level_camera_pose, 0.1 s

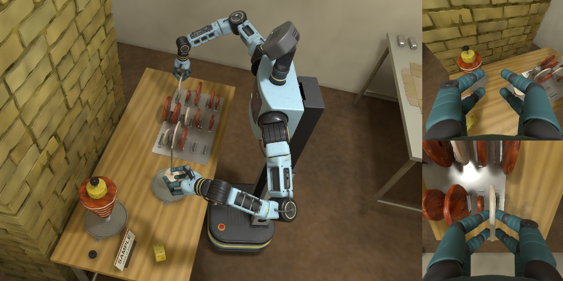R -32 1343 1499, 0 100 0, -98 0 20, 3, tips 19 -10 130, 19 10 130, -19 10 130, -19 -10 130. L -33 1090 671, -73 48 49, 56 0 83, 26, tips 19 21 131, 19 -21 131, -19 -21 131, -19 21 131. Base. Camera 1531, 8 78 62, 99 -10 0
R492836625500600500402500520003t500500500i500500500m500500500r500500500 L492772418427548549556500583026t500500500i500500500m500500500r500500500 B500500500

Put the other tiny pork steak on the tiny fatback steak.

R491836625500600500402500520000t500514494i500479488m500479488r500521489 L492773418427548549556500583026i500500499
